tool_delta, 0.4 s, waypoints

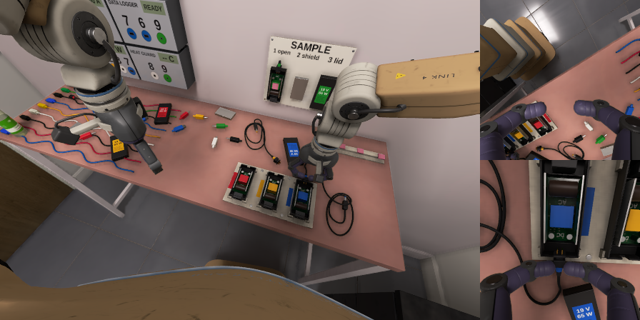R 198 499 291, -1 100 1, -95 -1 31, 9, tips 0 -14 130, 0 12 131. L -187 320 231, 0 100 0, -66 0 75, 32, tips 0 25 130, 0 -24 131. Base. Head 9 54. Camera 526, 0 81 58, 100 0 0

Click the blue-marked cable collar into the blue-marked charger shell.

R500500505501501500491t500515490i500478485 L500500500500500500499t500501500i500499500 B500500500
